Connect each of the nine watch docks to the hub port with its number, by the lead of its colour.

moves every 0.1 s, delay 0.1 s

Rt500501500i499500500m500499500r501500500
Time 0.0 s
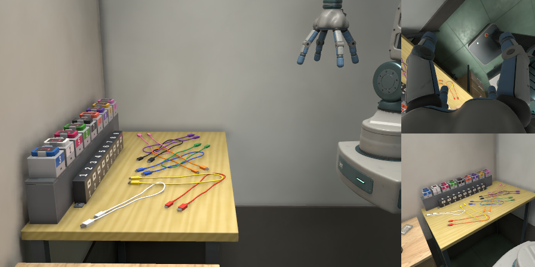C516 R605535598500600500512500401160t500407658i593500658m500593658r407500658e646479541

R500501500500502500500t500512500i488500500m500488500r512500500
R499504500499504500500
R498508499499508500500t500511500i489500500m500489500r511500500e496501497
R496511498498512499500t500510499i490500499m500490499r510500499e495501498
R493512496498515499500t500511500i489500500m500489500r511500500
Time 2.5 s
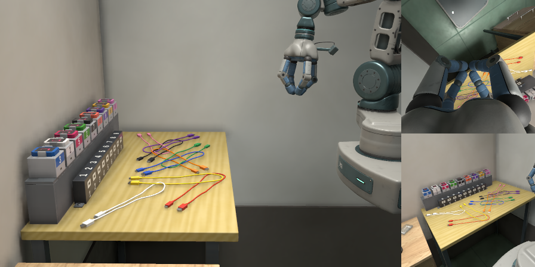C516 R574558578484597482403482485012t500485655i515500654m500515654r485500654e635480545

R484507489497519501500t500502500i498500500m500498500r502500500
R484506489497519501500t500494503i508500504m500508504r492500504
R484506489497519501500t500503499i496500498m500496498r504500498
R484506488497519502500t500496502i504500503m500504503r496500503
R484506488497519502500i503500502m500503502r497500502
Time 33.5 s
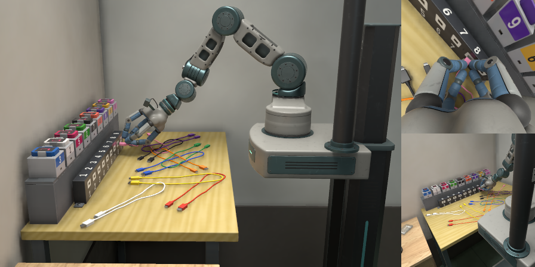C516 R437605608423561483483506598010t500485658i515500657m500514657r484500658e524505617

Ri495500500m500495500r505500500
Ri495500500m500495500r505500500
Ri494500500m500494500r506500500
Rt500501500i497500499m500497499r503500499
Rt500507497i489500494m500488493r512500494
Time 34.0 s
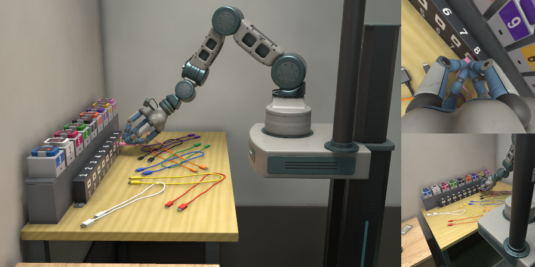C516 R437605608423561483483506598009t500483658i511500659m500511659r489500659e524505617

Rt500516492i476500484m500474483r524500484
Rt500524486i465500474m500464473r535500474
hold
Rt500500502i497500500m500496499r503500500
hold
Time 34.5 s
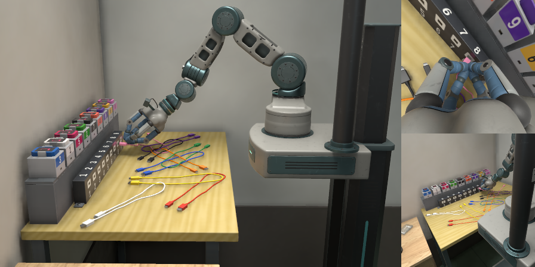C516 R437605608423561483483506598002t500489655i509500658m500510658r491500658e524505617

Rt500501502
Rt500504500
Rt500506500
R497500499502503499500t500507499
R494499497504506498500t500509495i485500492m500484492r516500492
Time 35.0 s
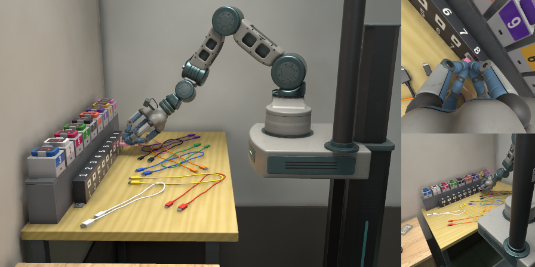C516 R437605609423562484484505599004t500489659i511500660m500512660r489500660e524504616

R492498495504507498500t500516491i475500485m500474485r525500485
R489496495504507499500t500514491i475500486
R488496495502505500500t500510495i482500491m500482491r519500490
R487496495501502501500t500507497i487500494m500487494r514500494
Rr514500493
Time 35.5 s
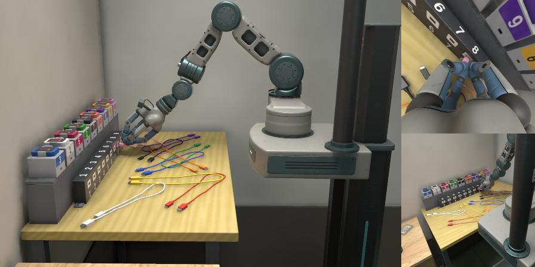C516 R436605608425566496494500600002t500490658i509500660m500510660r489500660e522501609

Rt500507496m500486493r515500493
hold
hold
hold
Rt500505498i490500495m500489495r512500495
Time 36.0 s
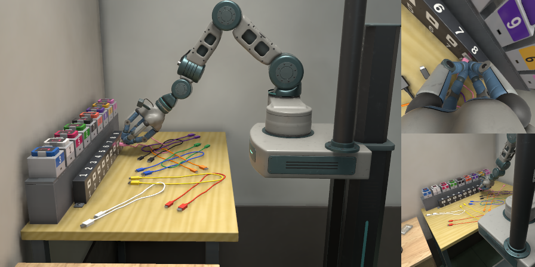C516 R436605608425566496494500600002t500489658i510500660m500510660r489500660e522501609

R498501500500500500500m500490495
hold
R498502499t500505497i491500495
R498500499r511500494
R498499500m500490494
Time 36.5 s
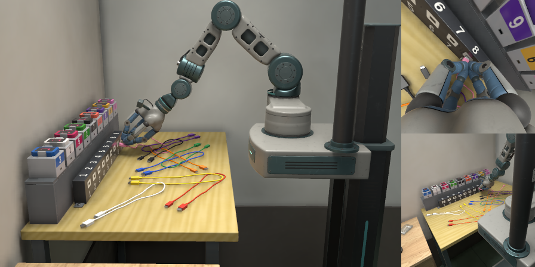C516 R436605608426567496494500600003t500489658i510500660m500511660r490500660e522500609

hold
Rt500504497i491500495
Rm500491495
Ri492500495r510500495
Rt500504498
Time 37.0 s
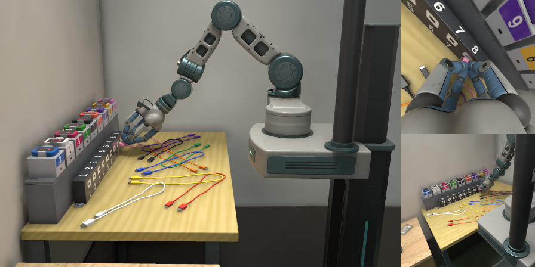C516 R436605608426567496494500600003t500488658i510500659m500511660r490500660e522501609

R498500499m500491495
hold
Ri492500496m500492495
R498499499
hold
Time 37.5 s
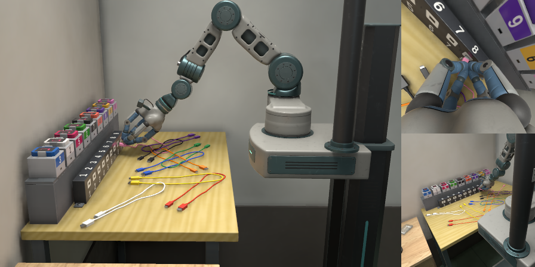C516 R436605609425567496494500600004t500488658i510500659m500511659r490500660e522501609

Ri493500496m500492496r509500495
hold
hold
R498500499t500503498
hold
hold
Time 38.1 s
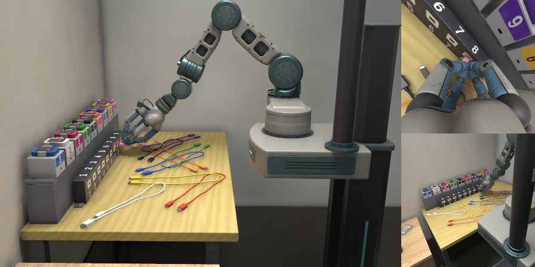C516 R436605608425567496494500600004t500488657i510500658m500511659r489500659e522501609

R497499499500500500500m500493496
R495498497500503497500
R492497496501507494500i494500496
R490496494502509493500
R488495494501509493500
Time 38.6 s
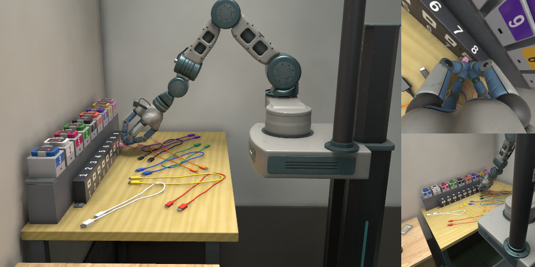C516 R435605608431573503502498600003t500488657i510500658m500511658r487500660e521498605

R487494494501509494500
R486494494501508495500m500494497
R486495494501505497500i494500497r515500494
R487496495t500502499r517500493
Rr519500492
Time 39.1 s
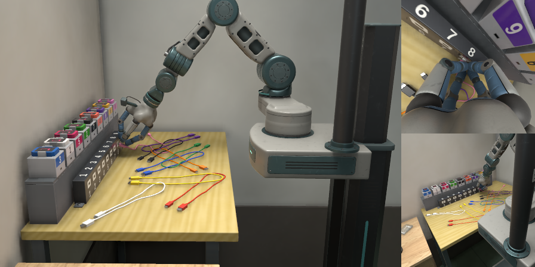C516 R433604608441580513513494599003t500489657i510500658m500511658r480500663e518497600

R489499495m500495497
Ri495500497r521500491
hold
R491497495
hold
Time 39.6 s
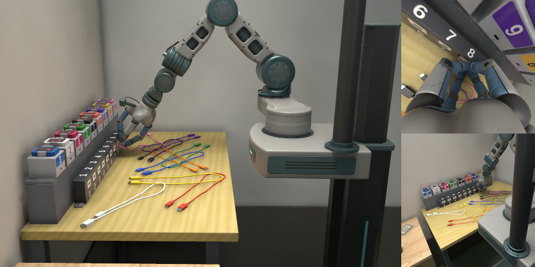C516 R433604608441580513514494599003t500489657i510500657m500511658r479500664e517497600

Rt500501499r522500491
hold
hold
hold
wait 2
Rt500501499
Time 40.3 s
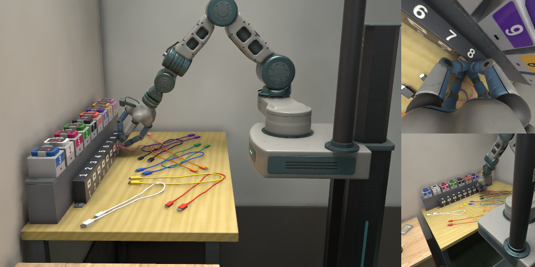C516 R433604608441579513514494599004t500488656i510500657m500511658r479500664e517497600

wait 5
Rt500501499
hold
hold
R492495495499501498500
R493494494499503494500t500501500
R493494495499504491500
R494494495499504491500
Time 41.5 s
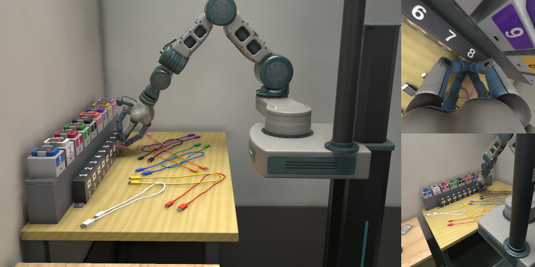C516 R433604607449585515517493598004t500488656i510500657m500511658r480500664e515496598

R494495496500504491500
R495496497500504491500
R495496498500505490500
R496497499500505490500
R496498499500505490500
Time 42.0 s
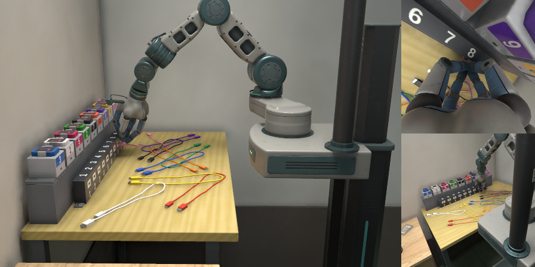C516 R433602607469593519523488597004t500488656i510500657m500511658r486500662e509497596

R497498499500504490500
R497498499500504489500
R498498499500504490500
R499499499500503494500
hold
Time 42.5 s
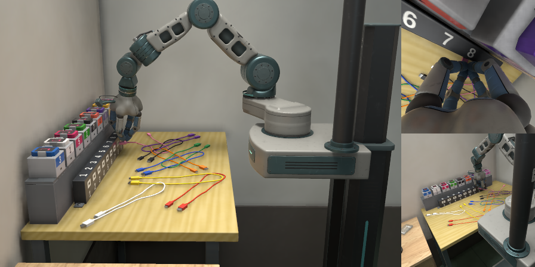C516 R433602607487597521527483595004t500488656i510500657m500511658r490500660e502499594

Rt500497501i501500500m500501500r506500497
Rm500500499
hold
Rm500499499
Rt500491500i512500500m500511500r493500498
Rt500490500i514500500m500513500r487500499
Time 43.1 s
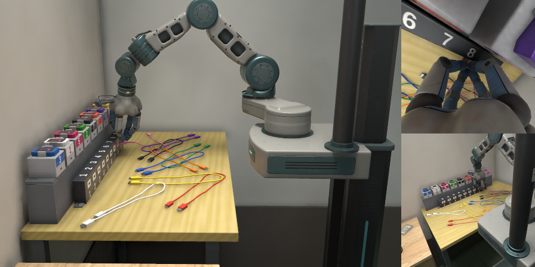C516 R433602607487597521527484595010t500485657i512500657m500514658r491500660e502499594

Rt500492500i512500500r488500499
R499499500500500500500t500498500m500505499r492500499
R498499500i509500503
Rt500502501i509500504m500498500
Rt500502500
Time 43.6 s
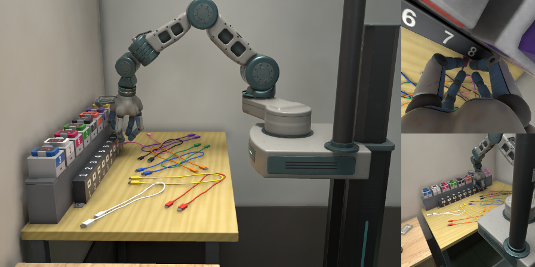C516 R434602607488597521527483595028t500477658i517500655m500524657r479500657e502499594

R499498500i509500505m500498500
R500497500i510500505m500498500
R500495500
R500492500t500501500i509500504m500498500
R501489500
R502486500
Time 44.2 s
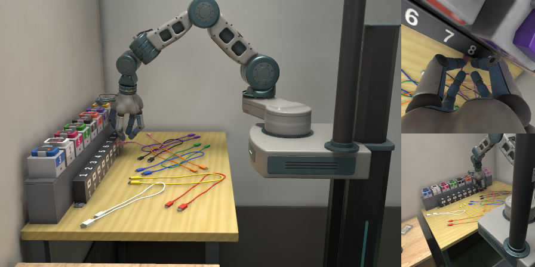C516 R434599607487597521527483595024t500479657i524500659m500522658r479500657e504497594

R502487500i497500499m500499500
R502490500i494500498
R501494501i494500497
hold
hold
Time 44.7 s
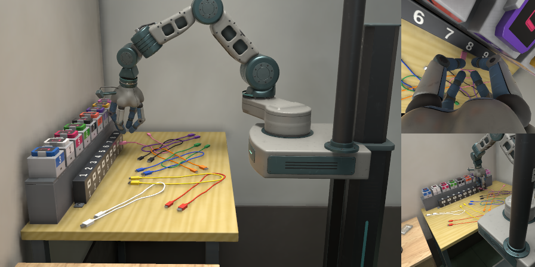C516 R435594607487597521527483595023t500479657i522500658m500521658r479500657e506495594

hold
R500501501502498501500t500497500i503500500m500503500r497500500
R501501502504497502500
R501501504506494504500t500498500
R501501507507492506500m500501500
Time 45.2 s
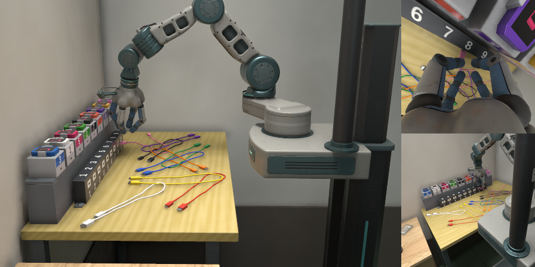C516 R435594608483595525523479595028t500476657i523500657m500523658r477500657e507495593

R502502508508490509500
R501502507508489512500e520498501
R501503506506488513500
R501504505504488513500
R500504504502488514500
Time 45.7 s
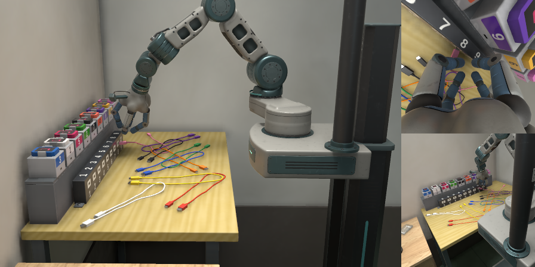C516 R435596612458586530509472595028t500477657i524500657m500523658r476500657e516493595

R500504501500488514500
R501504501497488514500
R501505500495488514500
R502505500493489513500
R503505499491488511500
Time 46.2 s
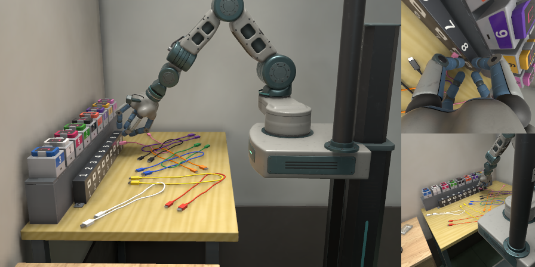C516 R435598612436575516496476597028t500477657i524500657m500523658r476500657e522493599

R503506499489488510500
R504506499488488508500
R504505500487489506500
R504504499488490504500
R503504499490492503500
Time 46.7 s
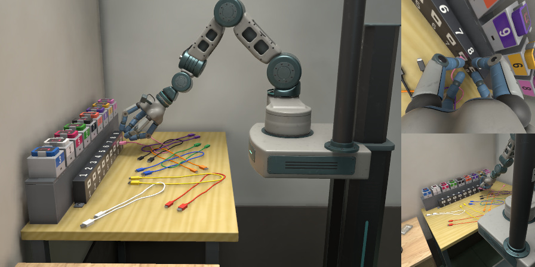C516 R437600610425565486478496597028t500477657i524500657m500523658r476500657e525499615

R503505499491493502500
R501507499493494501500
R499508500496496500500
R497507499
R497506499
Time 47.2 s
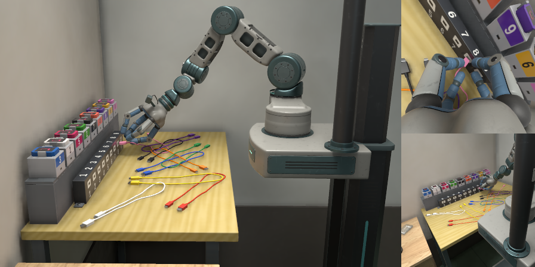C516 R437604609426562473470505595028t500477657i524500657m500523658r476500657e524505622

hold
hold
hold
R500500500t500504500i495500500m500495500r505500500
hold
Rt500504500i495500500m500495500
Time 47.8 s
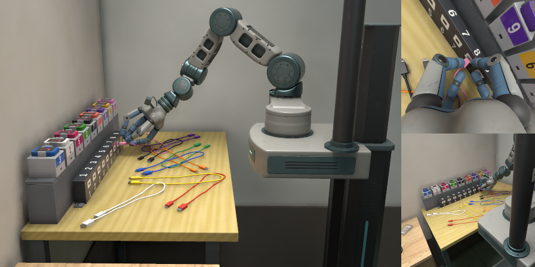C516 R436605609426562473470505595022t500479657i521500657m500521658r479500657e523506622

R500500501t500505500i495500500m500495500r505500500
Ri495500500m500495500r505500500
Rt500505500i495500500m500495500r505500500
Rt500505500i495500500m500495500r505500500
Rt500505500i495500500m500495500r505500500
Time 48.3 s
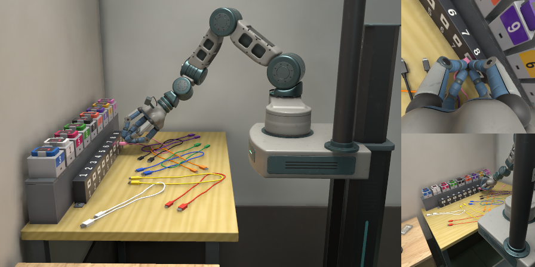C516 R436605609426562473470505595009t500486657i514500658m500514658r486500657e523506623

Rt500505500i495500500m500495500r505500500
Rt500505500i495500500m500494500r505500500
Rt500506500i494500500m500493500r506500500
Rt500502499i496500498m500496498r503500498
Rt500506497i491500496m500491496r509500496
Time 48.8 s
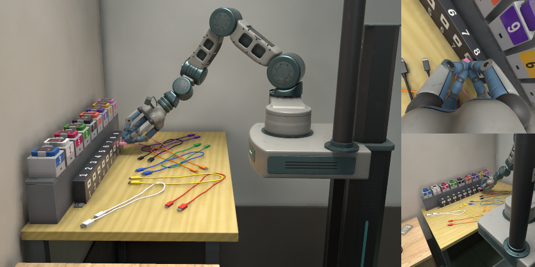C516 R436604609426562473470505595003t500489659i512500660m500511660r488500659e523506623

Rt500507496i490500495m500490495r510500495
Rt500507497
Rr509500496
hold
R500500499500502500500
R500500497501506500500t500506497i491500496r508500496
R500500495503509499500i492500496m500491495
R500499494503510499500
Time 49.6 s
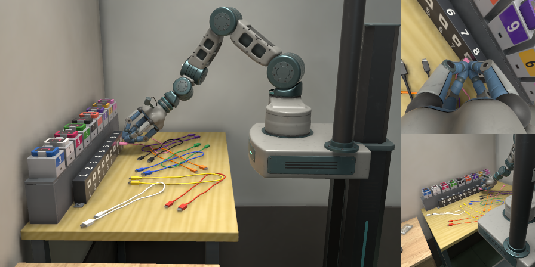C516 R436605609425562478475504597001t500490659i511500659m500510659r489500659e522504619

R499499494503510499500t500514492i479500488m500479487r520500488
R498499495503510500500t500522486i468500477m500468477r532500478e498493478
R497499496503508500500t500526483i462500471m500462471r538500472
R494499497t500522486i467500477m500467477r533500477
R492499498t500518489i472500482m500473482r528500482
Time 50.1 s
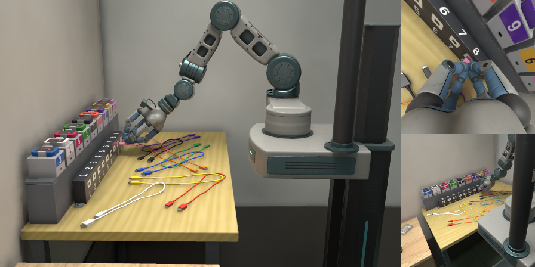C516 R437605607423564493491499600000t500492658i509500658m500509658r490500658e521500610

R491499498t500514492i478500487m500478487r522500487
Rt500510495i484500491m500484491r516500491
Rt500507497i489500494m500489494r511500494
Rm500489494
R493498497i488500494
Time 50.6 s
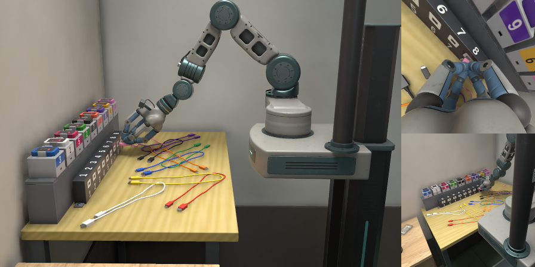C516 R436605608424565494492499600000t500491658i511500659m500510659r488500659e521500610

Rr513500494
R492498497500502500500
R491498496502505497500
R491497494503507495500
R490497494503508494500t500506497i491500496m500492496r510500496
R489498495502506496500t500505498
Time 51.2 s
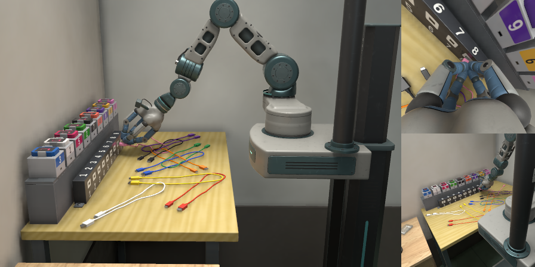C516 R436604607429570502499496600000t500491658i511500659m500510659r487500659e520497604

R489498495t500505497
R490498496500501501500i491500495
Ri492500495m500493496
Rr515500493
R493498498t500504498i492500496
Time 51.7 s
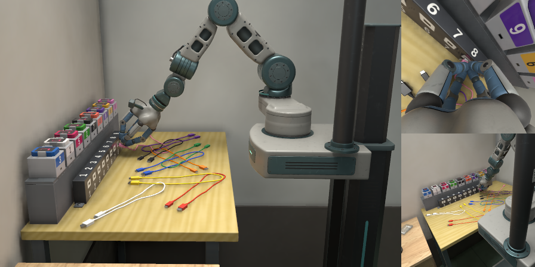C516 R434605607432573507503494600000t500491658i511500659m500509659r483500662e518497602

hold
Ri492500496
hold
Rt500503498m500494497
R496498499i493500496
R499499499
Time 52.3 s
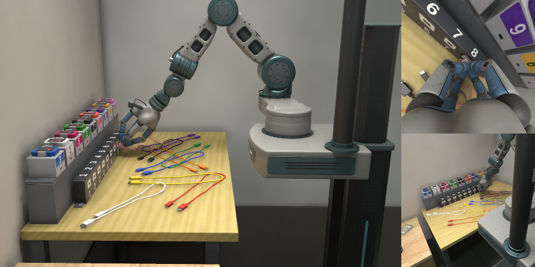C516 R434605607432573507503494600000t500491658i512500659m500509658r483500662e518497602

R500500499t500501498i495500497m500497497r513500494
R499500499499500502500t500494500i503500499m500505499r503500496
Rt500487500i511500499m500513499r494500497
Rt500486500i513500499m500515499r492500497
Rt500490500m500511500r491500498
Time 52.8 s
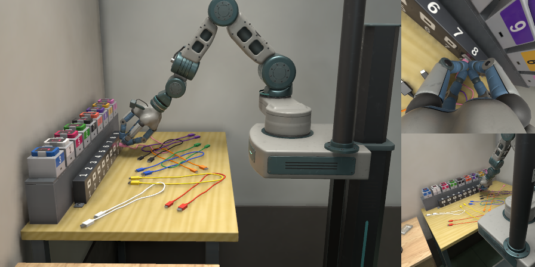C516 R435605607431572506504495600014t500482657i517500658m500516657r484500658e519497602

Rt500496500i505500500r492500499
hold
Rt500501500r498500500
Rm500499500r501500501
Ri503500502r502500501
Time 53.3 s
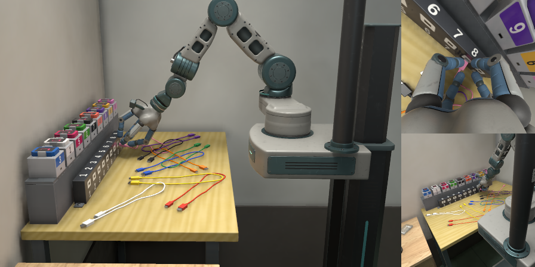C516 R435605607430572506503495600029t500476657i522500656m500524657r475500657e519497602

R500499500
hold
R502498500t500501500i502500502
R505496500
R509493499i502500501
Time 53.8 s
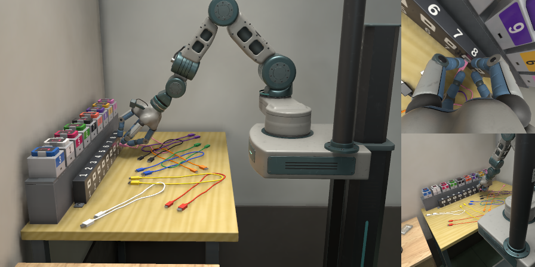C516 R435604607430571506503495600027t500477657i523500658m500523657r477500657e520496602

R512490499i499500499
R515488500
R516488500
R515489499
R512491500
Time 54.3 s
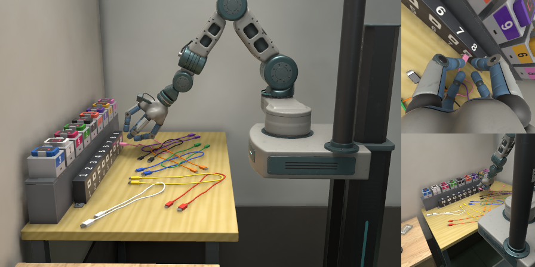C516 R442598607430571506503495600026t500478657i522500658m500523657r477500658e528491602

R507495499
R502498499
hold
hold
R499501501500498501500i498500500m500499500r502500500
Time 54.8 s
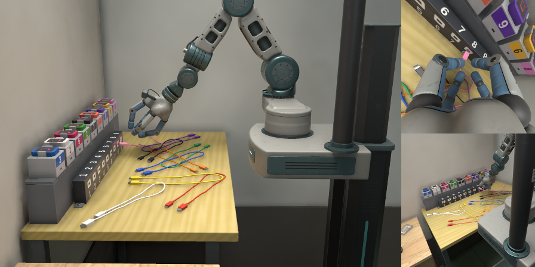C516 R445596607430571506504495600026t500478657i522500658m500523657r477500658e530490602

R498502501499495502500t500503499i494500498m500494498r506500498
R497504503497492504500t500499500i499500500m500501500r501500500
R495505505496489505500t500503499i496500498m500496498r504500498
R493507506495487505500t500500501i502500501m500501501r498500501
R492508506495487505500t500498501i504500501m500502501r496500501
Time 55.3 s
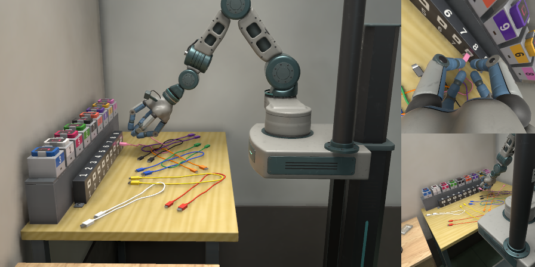C516 R443598607427568494491499600022t500479657i519500656m500521656r481500656e528494611

R492509505495489505500t500497501
R493509504495490504500m500503501
R492510503497493503500
R492511503498496502500m500501500
R493509501
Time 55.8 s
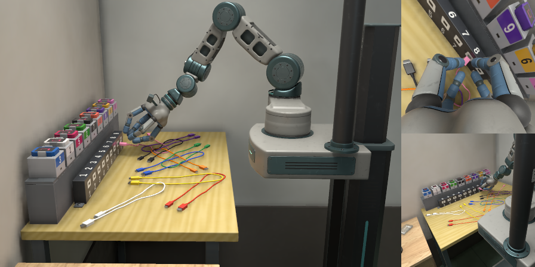C516 R439603609425562477474505596027t500477658i523500658m500523658r477500658e523504621

R495506500
R498503499
hold
hold
Rt500506500i494500500m500495500r506500500
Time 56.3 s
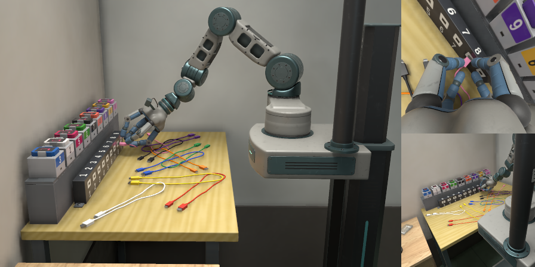C516 R437605609425561476473505596028t500477658i523500658m500523657r477500658e522505622

hold
Rt500506500
Rt500506500i494500500m500495500r506500500
Rt500506500i494500500m500495500r506500500
Rt500506500i494500500m500495500r506500500
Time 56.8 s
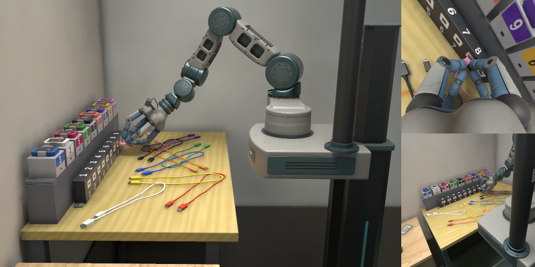C516 R437605609425561476473505596012t500486658i515500658m500517657r485500658e522505622

Rt500506500i494500500m500495500r506500500
Rt500506500i494500500m500495500r506500500
Rt500506499i493500499m500495500r506500499
Rm500494500r507500499
Rm500493499
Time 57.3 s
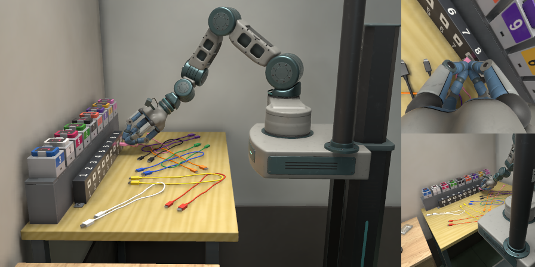C516 R437605609425561476473505596003t500490659i511500660m500512659r489500659e522505622

Rt500506497i493500496m500495497r507500496
R500500501t500508496i490500495m500493496r509500495
Rr509500495
hold
Rr508500496
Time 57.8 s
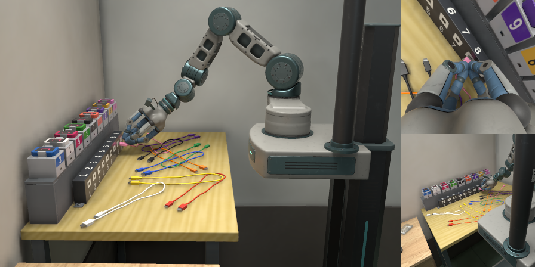C516 R437605609425561476473505596002t500490659i511500659m500511659r489500659e522505622

R499499498501504499500i491500496
R498498496502508498500t500507497
R498496494503510498500e501487477
R498496494503510498500t500510494i486500492m500488493r513500492
R496497497t500519488i473500482m500475484r527500483
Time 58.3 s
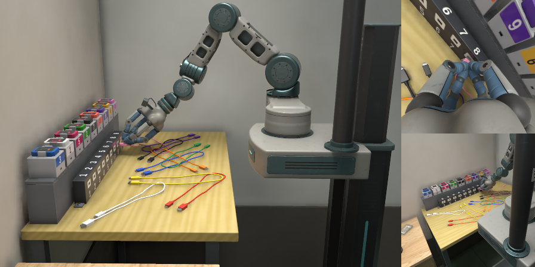C516 R437605608424564486484503599002t500490659i511500659m500511659r489500659e522502616

R493499498t500525484i465500475m500468477r534500475
R492499499500501500500t500521488i470500481m500474483r529500481
R492498498t500517491i476500486m500480488r524500486
Rt500513494i482500490m500486492r518500490
Rt500509496i488500494m500492496r512500494
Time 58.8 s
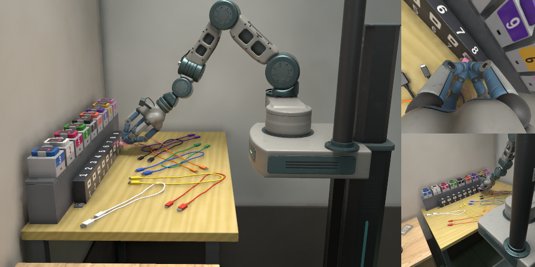C516 R436605609425565490489502599000t500491659i510500659m500510658r489500659e521500613

Rt500509496r512500494
hold
hold
R493498495500504500500
R493498494500508498500
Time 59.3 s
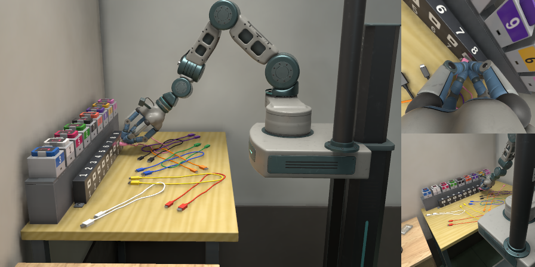C516 R436605609425566492491502600001t500491659i510500660m500510658r488500659e521500612

R493497493501510496500
R492497493501511496500
R491497494501511497500t500507496i491500495m500494497r510500495
R491497494501511498500
R490497495501507499500t500506496
